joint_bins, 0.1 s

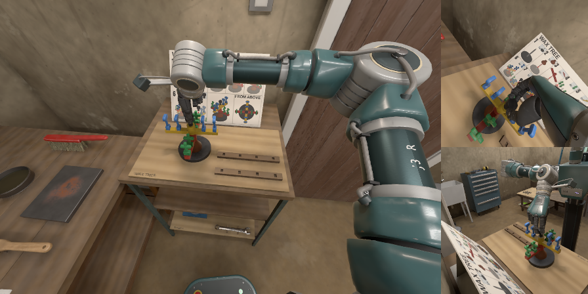R joints 105 23 -95 100 69 -74 71, 568 62 1041, 0 0 -100, 98 19 0, 21, tips 16 29 124, 24 63 126, 7 65 126, -9 40 57, -21 41 52. Torso joints 656. Camera 132 -7 1375, 66 -5 -75, -8 -100 0

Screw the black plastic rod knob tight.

131 115 125 118 133 105 165 16 128 128 128 128 128 128 128 127 128 128 128 128 128 128 128 128
